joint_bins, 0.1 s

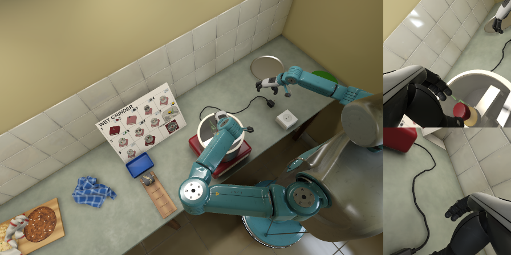R joints 33 29 -36 83 35 -59 -9, 536 -225 126, 4 -17 -98, 83 55 -6, 77, tips 15 2 124, 21 92 125, 4 97 125. L joints 87 56 -97 124 49 -61 59, 448 179 299, 2 1 -100, -94 35 -2, 44, tips 15 -17 124, 21 -76 125, 4 -76 125. Torso joints 453. Base. Camera 89 522 1289, 40 -21 -89, -57 -82 -7

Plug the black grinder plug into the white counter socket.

122 119 122 132 88 116 154 165 128 128 128 128 130 128 128 124 128 135 128 127 130 134 126 127 116 128 128 128 128 128 128 128 128 128 129 128 128 128
